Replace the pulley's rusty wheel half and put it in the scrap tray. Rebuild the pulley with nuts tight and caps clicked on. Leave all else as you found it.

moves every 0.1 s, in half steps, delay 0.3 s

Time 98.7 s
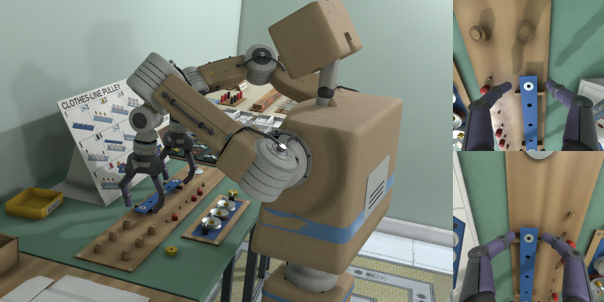C518 R475648624500600500595500468045t500469646i500531647e529561629 L457648571500600501405500532060t500539646i500463647e469556520

R549494588e538502564 L610500512
R549494584e538504558 L613502511
R542496570 L615502512
R529496549 L610502512e538494538
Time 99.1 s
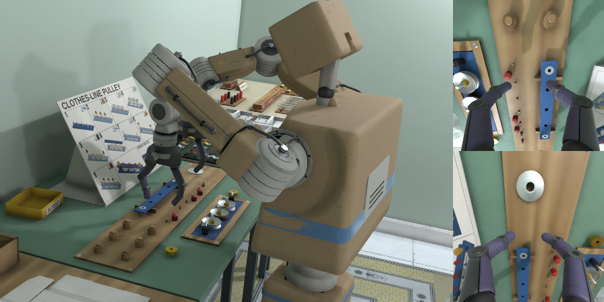C518 R482644639500600500595501469045t500469646i500531647e537557642 L472643573499600501405499532060t500539646i500462647e472552521

R515498526 L598510509
L582518507
L550530504
L522540500
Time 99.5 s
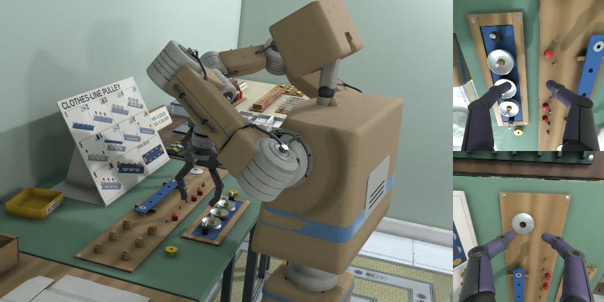C518 R491643655500600500595500469045t500469646i500531647e544557652 L496643576499600500405499532060t500539646i500462647e479551529

L507534499
L501520498
R503500497 L501508498
hold
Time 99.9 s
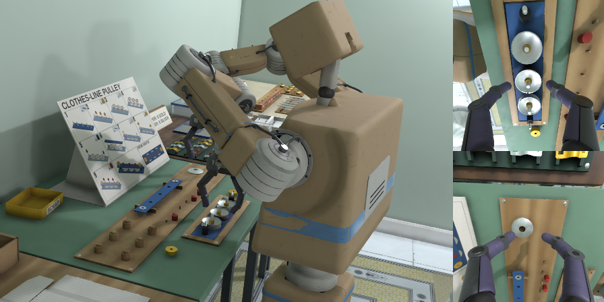C518 R491643656500600500595500469045t500469646i500531647e544557652 L508648577500600500405499532060t500539646i500462647e483555535

hold
hold
hold
hold
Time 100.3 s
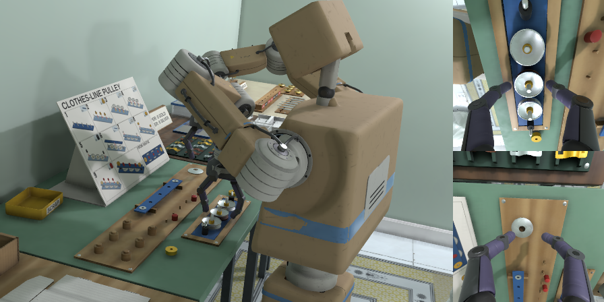C518 R491643656500600500595500468045t500469646i500531647e545557652 L508651577500600500405500532060t500539646i500462647e483556536

Rt500494502i500506502
Rt500480504i500520504
Rt500466502i500534502
Rt500469499i500536498
Rt500477496
hold
Ri500504498
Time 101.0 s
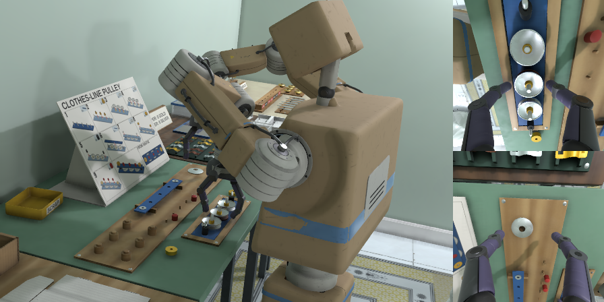C518 R491643656500600500595500468097t500442650i500556651e545557652 L508651577500600500405500532060t500539646i500462647e482556536

hold
hold
R501502498t500505500i500495500 Lt500495500i500505500
R498502499t500513500i500488500 L499502497
